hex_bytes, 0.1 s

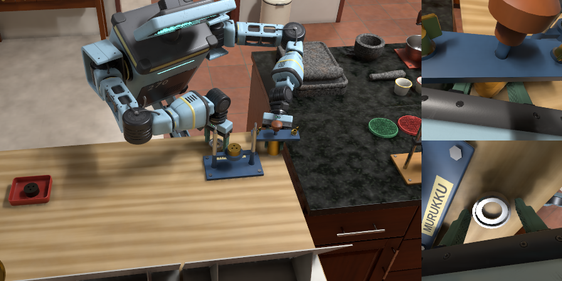R 42 1225 1329, 0 100 0, -80 0 61, 74. L 259 1200 1292, -16 49 -85, -98 1 19, 47. Base. Camera 1240, 1 67 74, 100 -2 0

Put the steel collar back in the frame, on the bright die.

800800800800800800535800800800800800800AA0800800800
